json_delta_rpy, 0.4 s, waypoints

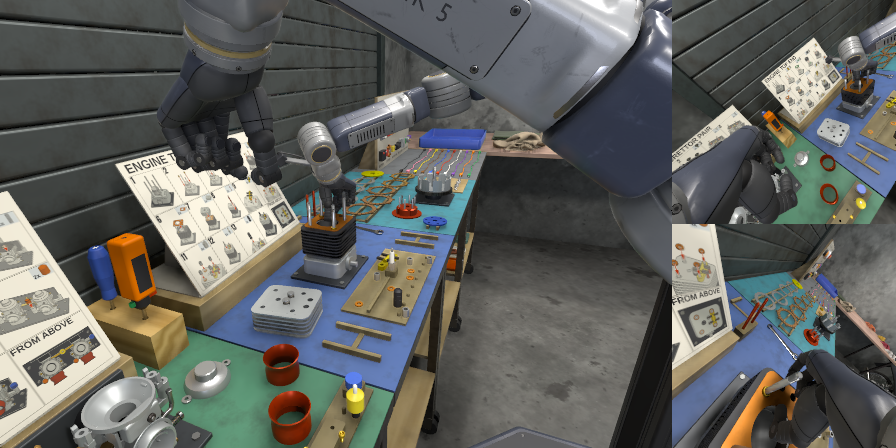R 609 -70 118, -2 -1 -100, 10 -100 1, 18, tips 16 24 107, 17 70 108, 7 44 66, -10 42 58, -21 41 53. L 461 439 356, -6 -17 -98, -94 35 0, 8, tips 17 -30 106, 18 -63 108, 7 -43 74, -10 -40 66, -21 -39 59. Base. Camera 231 735 457, 39 -84 -37, -91 -41 -4

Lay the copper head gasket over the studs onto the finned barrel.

{"right": {"position": {"x": 0.4, "y": 0.3, "z": 0.9}, "rotation": {"roll": 0.1, "pitch": -0.1, "yaw": 0.0}, "grip": 0.21, "thumb": {"thumb_x": -0.2, "thumb_y": -2.0, "thumb_z": 0.0}, "index": {"index_x": -0.2, "index_y": 2.0, "index_z": 0.0}, "middle": {"middle_x": 0.0, "middle_y": 0.0, "middle_z": 0.3}, "ring": {"ring_x": -0.1, "ring_y": -0.1, "ring_z": 0.1}, "little": {"little_x": 0.6, "little_y": -0.3, "little_z": 0.6}}, "left": {"position": {"x": -0.2, "y": 0.1, "z": -0.2}, "rotation": {"roll": 0.1, "pitch": 0.1, "yaw": -0.1}, "thumb": {"thumb_x": 0.0, "thumb_y": 0.1, "thumb_z": 0.0}, "index": {"index_x": 0.7, "index_y": -0.3, "index_z": 0.2}, "ring": {"ring_x": 0.0, "ring_y": 0.0, "ring_z": 0.2}, "little": {"little_x": 0.2, "little_y": -0.1, "little_z": -0.4}}, "base": {"forward": 0.2, "left": -0.2, "turn_left": 0.0}}
